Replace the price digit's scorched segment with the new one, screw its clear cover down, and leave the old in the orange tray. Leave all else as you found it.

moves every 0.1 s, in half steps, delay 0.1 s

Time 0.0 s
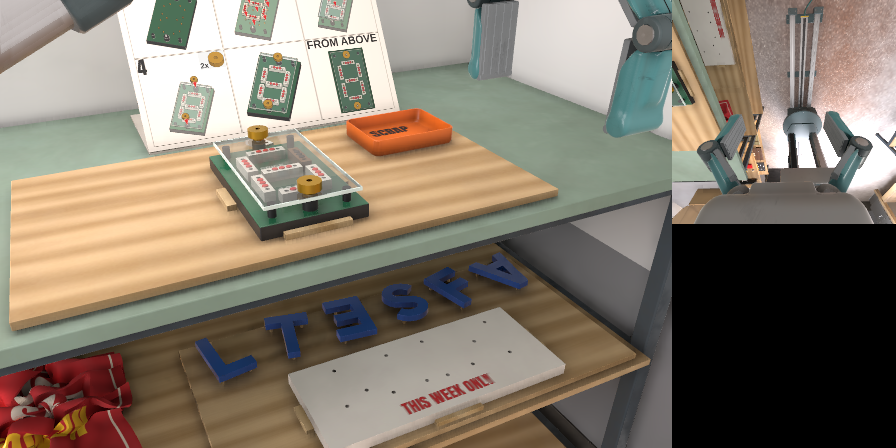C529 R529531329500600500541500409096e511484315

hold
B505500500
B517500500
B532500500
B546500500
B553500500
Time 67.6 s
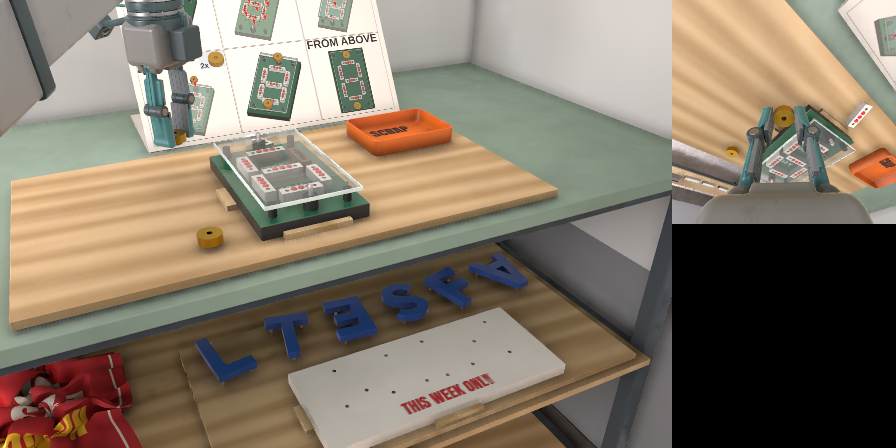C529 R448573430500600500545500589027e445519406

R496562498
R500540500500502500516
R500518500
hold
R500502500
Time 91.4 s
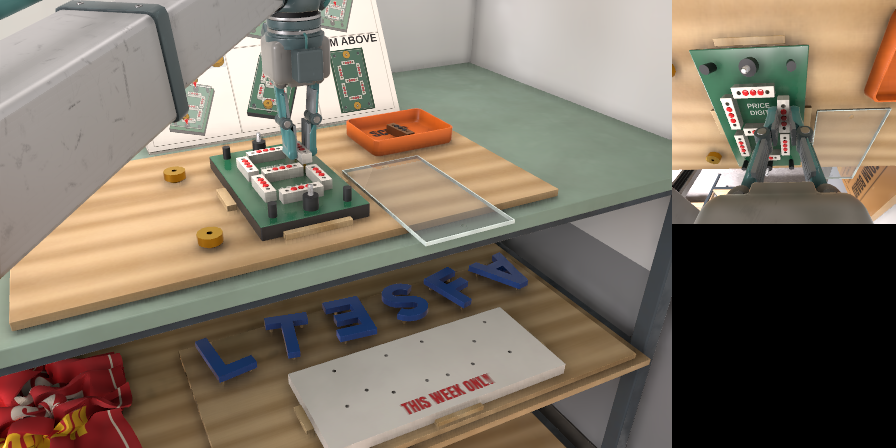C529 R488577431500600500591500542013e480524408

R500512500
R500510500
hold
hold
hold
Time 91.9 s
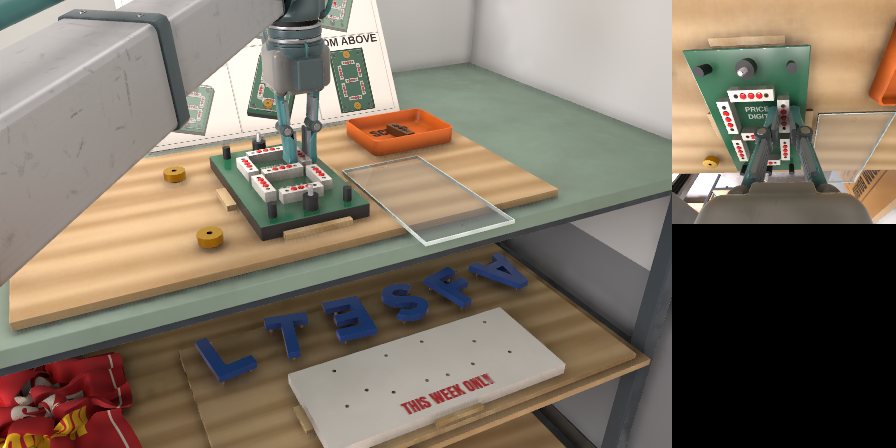C529 R488579431500600500591500542013e480526408

hold
R500502500500500500512
hold
hold
hold
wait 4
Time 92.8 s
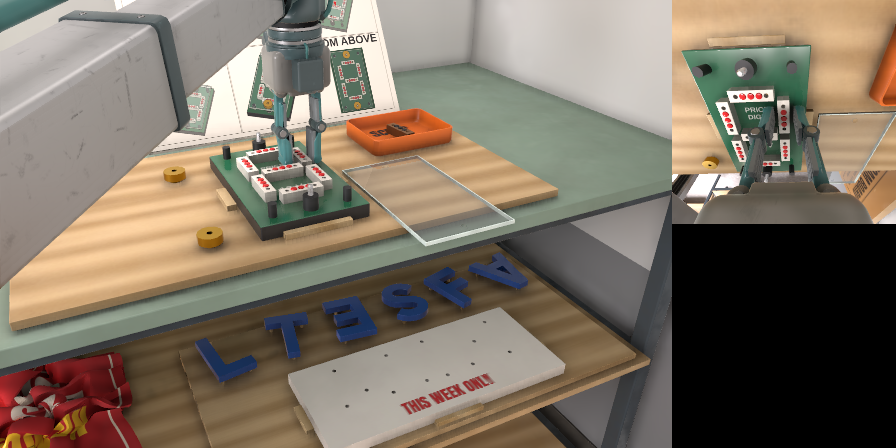C529 R488580431500600500591500541025e480526408

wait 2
R500490500
R500478500502502501500
R504452495504506502500
R514432484509516504488
R533430462518540513500
R553444439529566522500
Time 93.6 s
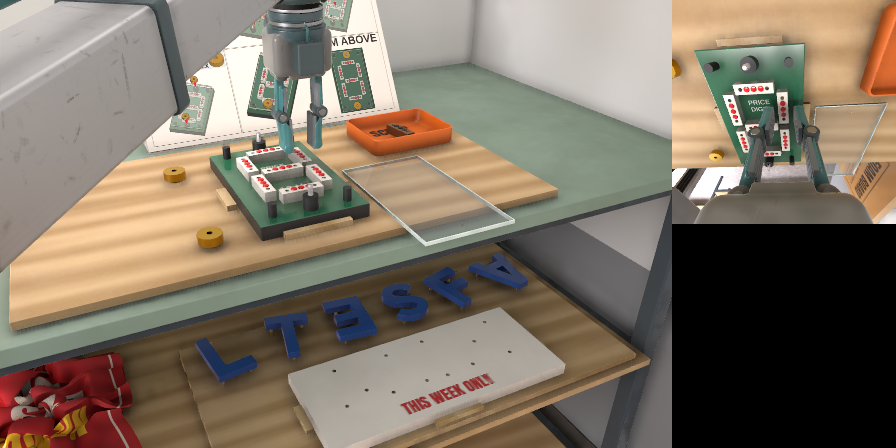C529 R488575431499600501592500540025e481520406

R570464420537586535500
R580480409541598545500
R584488405541598554500
R585492403537594562500
R585496403537582568500
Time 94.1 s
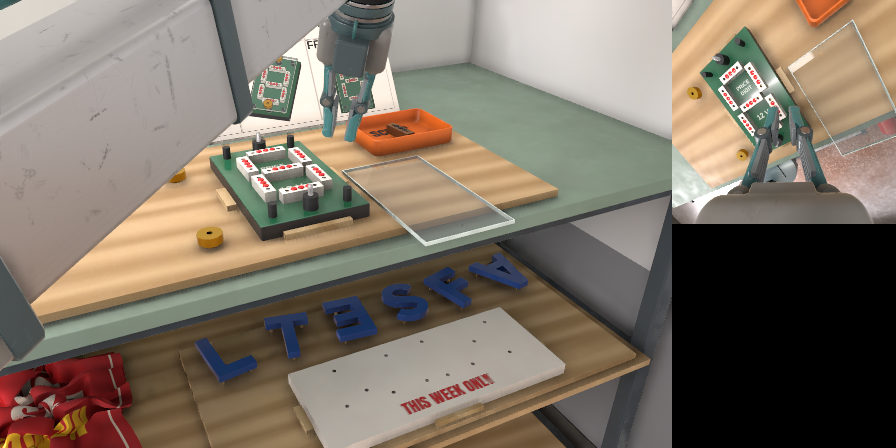C529 R503565414484593533596523481013e500517374

R585500403540570571500
R584504405542556570500
R582506406546544568500
R580508409547532566500
R579510411548524562500
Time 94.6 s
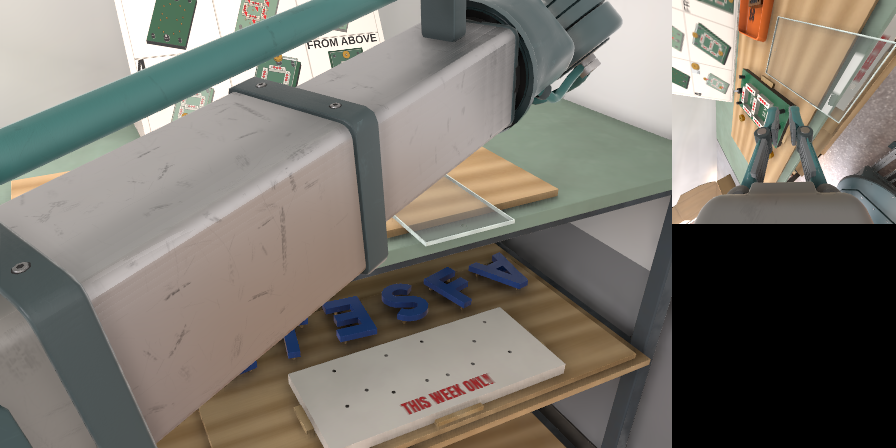C529 R521565393468565569552573456013e522532336

R572514421546516557500
R561524431543512551500
R540550457539506540500
R521578479535504529500
R507594499532502521500
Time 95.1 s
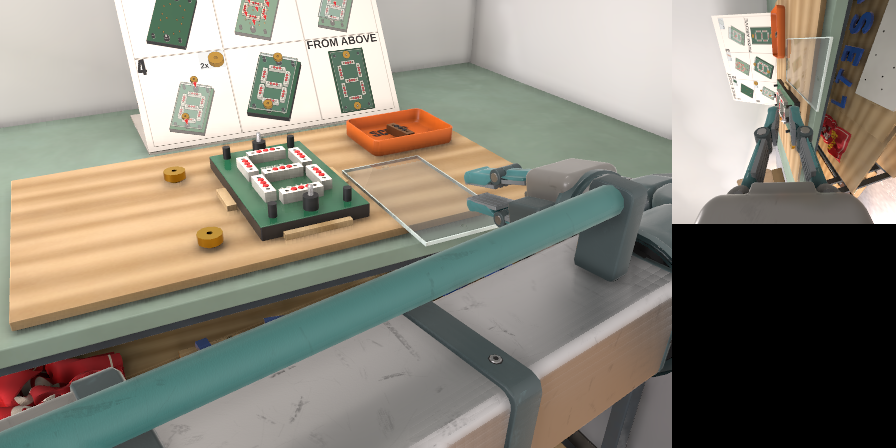C529 R534568378460526588514596478013e537556312

R500594504526500514500
R497572505520500509500
R497548505511500505500
R498524504505500503500
hold
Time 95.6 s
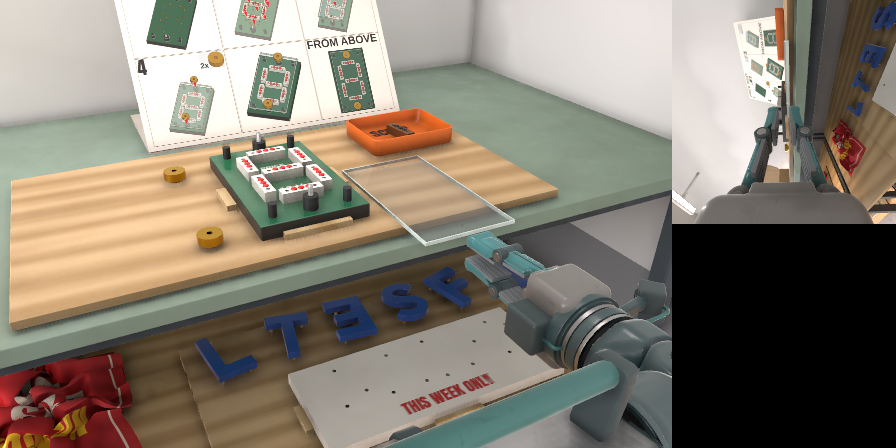C529 R536586377459501591501600499013e539581312

hold
hold
R497500505
R494500513
R486500531
R478498547
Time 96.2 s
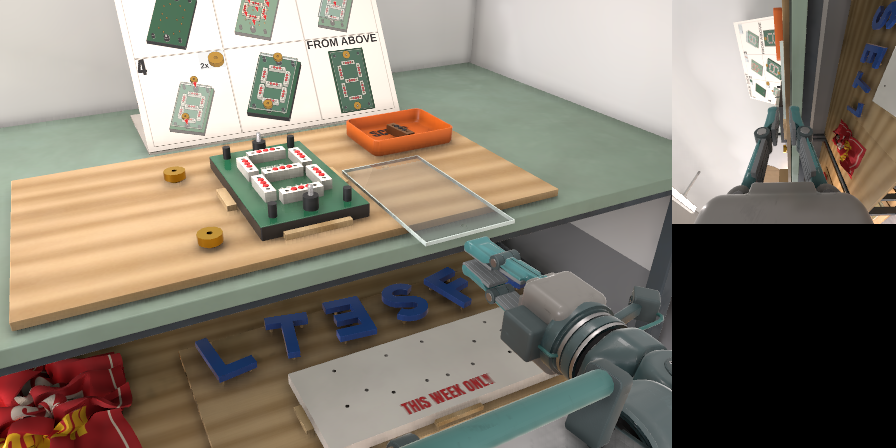C529 R535588378459500591500600500013e539583313

R475498554
R475500553
R482500538
R488500525
hold
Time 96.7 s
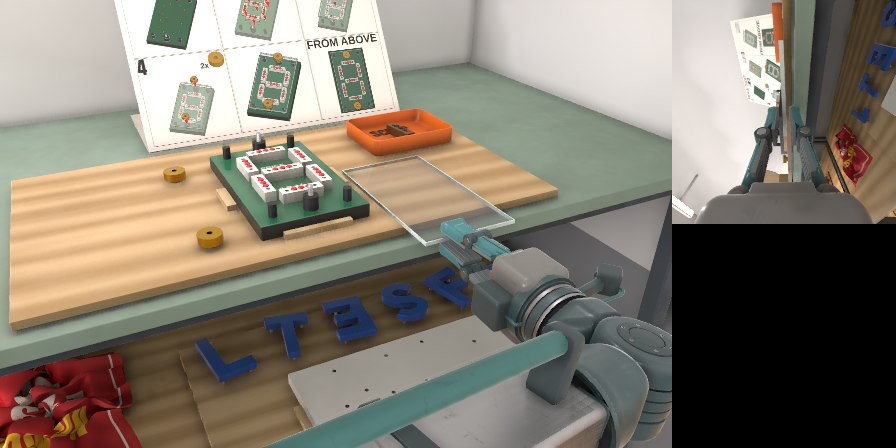C529 R531588388459500591500600500013e535583322

R497500505
hold
R499500502500500500487
hold
hold
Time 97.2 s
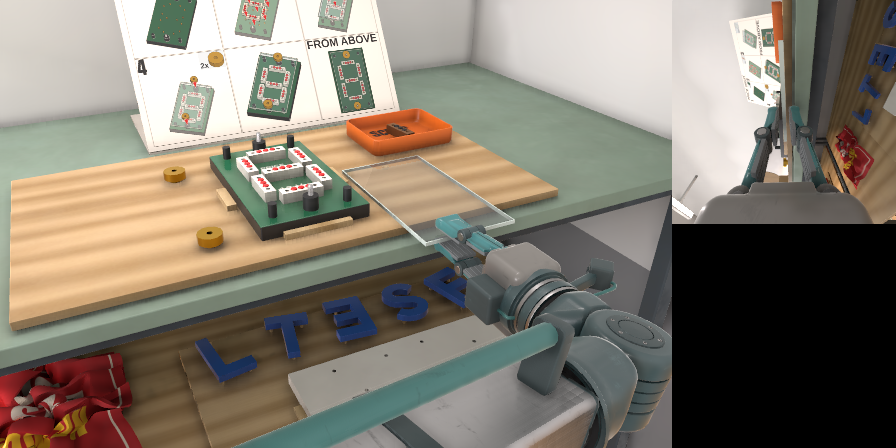C529 R530588390459500591500600500013e534583323

hold
hold
hold
hold
hold
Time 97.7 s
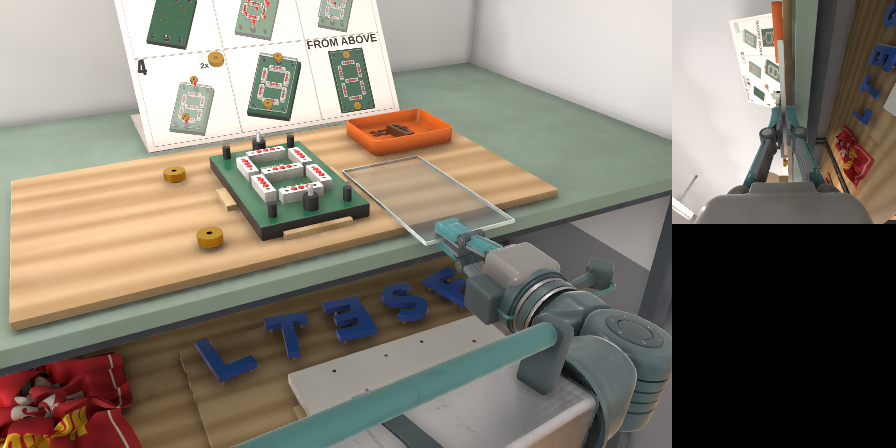C529 R530588390459500591500600500003e534583323

R501492498
R501482498
R500462500
R497442501
R490424502
R477418502
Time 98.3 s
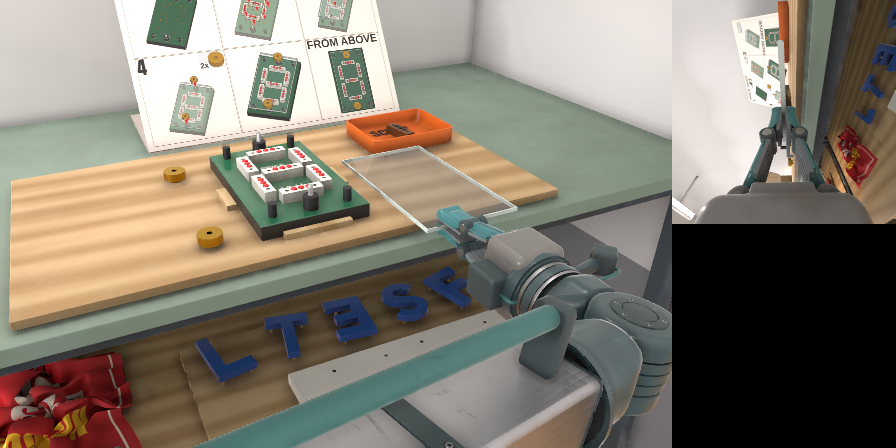C529 R530584390459500591500600500003e534578323

R445432505
R410454509
R386478513
R374492514
R372500515
